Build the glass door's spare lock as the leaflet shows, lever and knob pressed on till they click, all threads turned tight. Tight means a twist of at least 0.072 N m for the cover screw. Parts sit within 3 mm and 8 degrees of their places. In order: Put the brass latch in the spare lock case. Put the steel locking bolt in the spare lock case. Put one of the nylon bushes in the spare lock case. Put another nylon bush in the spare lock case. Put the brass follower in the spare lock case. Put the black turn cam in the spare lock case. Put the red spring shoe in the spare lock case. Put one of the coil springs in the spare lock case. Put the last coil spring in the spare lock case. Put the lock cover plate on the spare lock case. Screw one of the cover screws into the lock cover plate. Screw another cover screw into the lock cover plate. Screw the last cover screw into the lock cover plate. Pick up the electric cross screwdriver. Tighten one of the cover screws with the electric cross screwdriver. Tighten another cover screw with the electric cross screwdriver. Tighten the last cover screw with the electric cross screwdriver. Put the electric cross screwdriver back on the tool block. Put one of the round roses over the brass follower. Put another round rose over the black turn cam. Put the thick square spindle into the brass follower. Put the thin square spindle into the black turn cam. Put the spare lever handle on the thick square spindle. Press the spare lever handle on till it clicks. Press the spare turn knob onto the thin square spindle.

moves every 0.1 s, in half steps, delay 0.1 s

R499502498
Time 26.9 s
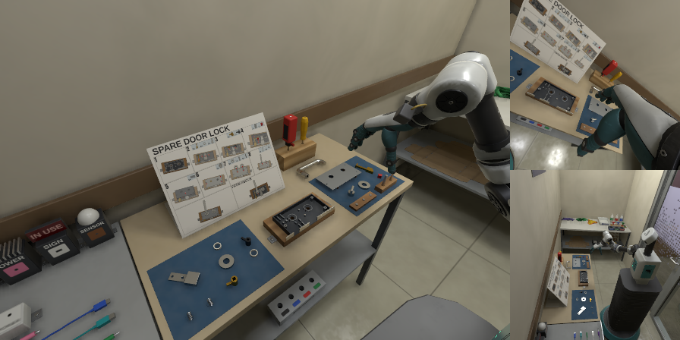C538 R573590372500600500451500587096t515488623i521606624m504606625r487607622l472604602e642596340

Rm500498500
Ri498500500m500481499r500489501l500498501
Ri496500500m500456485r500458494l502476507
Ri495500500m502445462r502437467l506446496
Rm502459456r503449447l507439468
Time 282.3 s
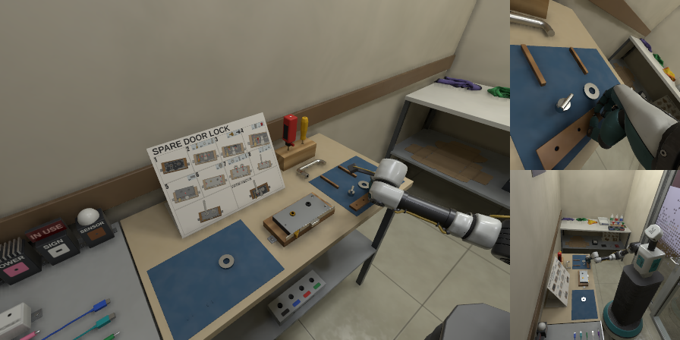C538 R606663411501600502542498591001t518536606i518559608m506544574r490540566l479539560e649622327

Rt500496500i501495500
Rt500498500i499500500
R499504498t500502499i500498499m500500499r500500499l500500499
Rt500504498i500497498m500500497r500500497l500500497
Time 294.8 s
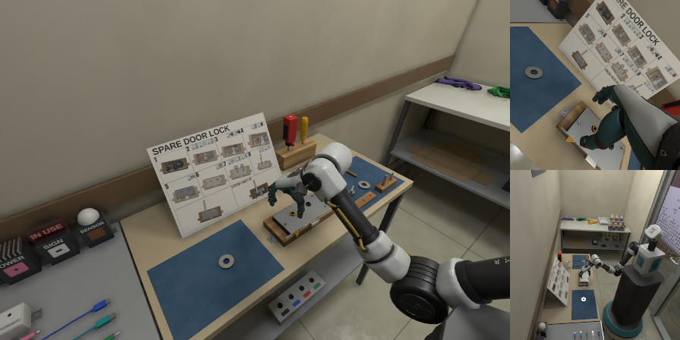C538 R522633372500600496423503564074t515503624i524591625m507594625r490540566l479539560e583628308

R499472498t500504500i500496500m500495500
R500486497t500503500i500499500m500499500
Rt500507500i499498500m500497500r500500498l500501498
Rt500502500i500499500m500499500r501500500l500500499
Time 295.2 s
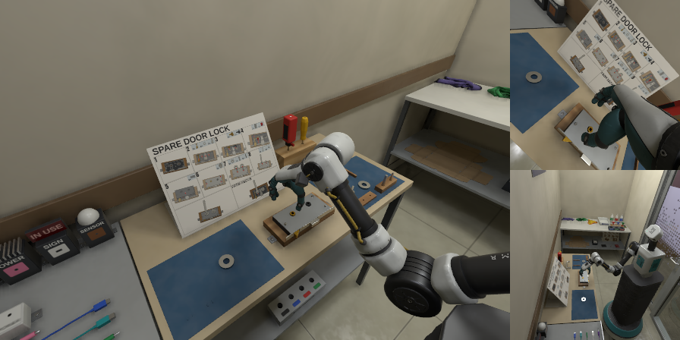C538 R523627372500600496423503564063t515509624i524586625m507588625r490540566l479539560e580626310

Rt500498500m500497500r500500501
Rr500500501l500500501
B502500500
B509498500
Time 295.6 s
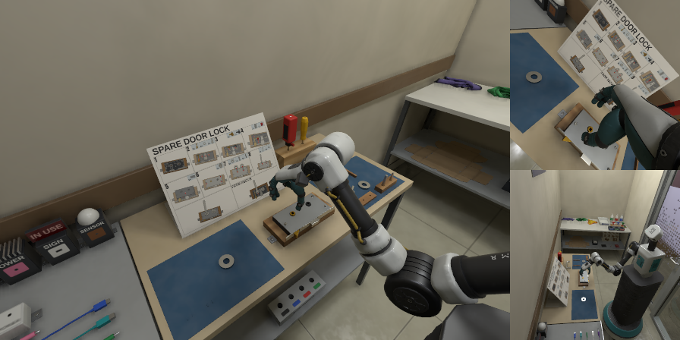C538 R523627372500600496423503564062t515509624i524585625m507586625r490540566l478539559e580626310

B520496500
B530494500
B537492500
B540491500
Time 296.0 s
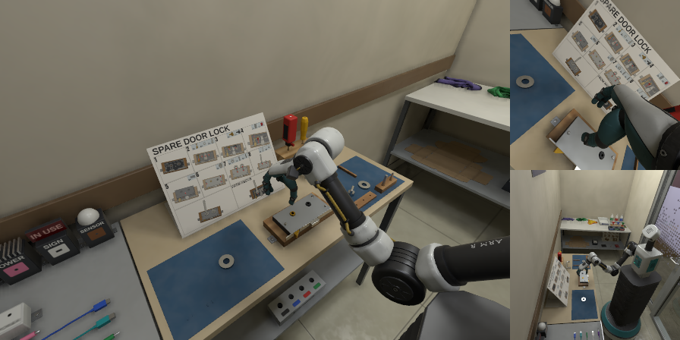C538 R515627382500600496423503564062t515508624i524585625m507585625r490540566l478539560e573626319

B542491500
R499502498 B540492500
B536493500
B529494500
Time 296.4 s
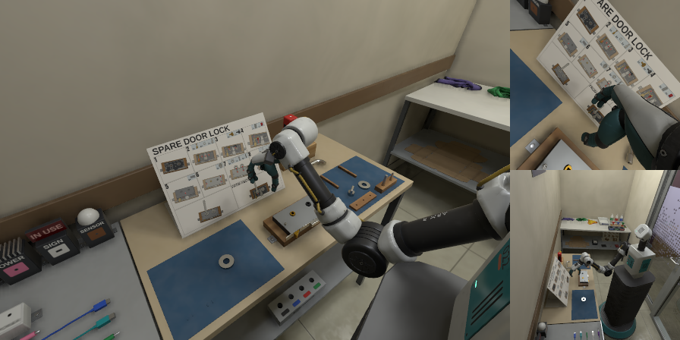C538 R505628394501600496423503564062t515508624i524585625m507585625r490540566l478539560e564626330

B519496500
B510498500
hold
hold
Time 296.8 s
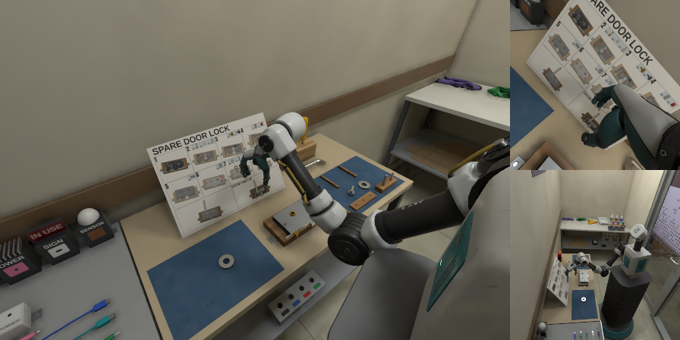C538 R500628400501600496423503564062t515508624i524585625m507585625r490540566l478539560e558626337

hold
hold
hold
hold
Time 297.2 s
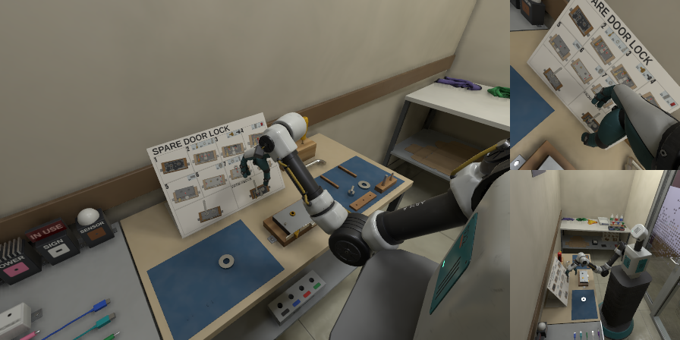C538 R501628400500600496423503564062t515508624i524585625m507585625r490540566l478539560e558626337

hold
R530482520502504499500
R560464545505508496500
R572454564506508495500
R564456570505508494500
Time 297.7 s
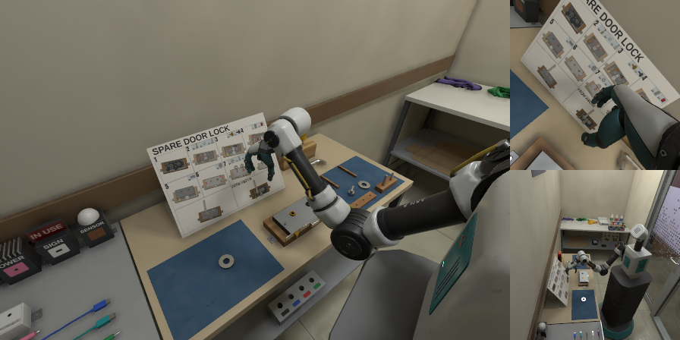C538 R506624404501600498425503566062t515508624i524585625m507585625r490540566l478539560e562625342

R551456577505508494500
R541458584505508494500
R538460589505508496500
R535464591503510498500
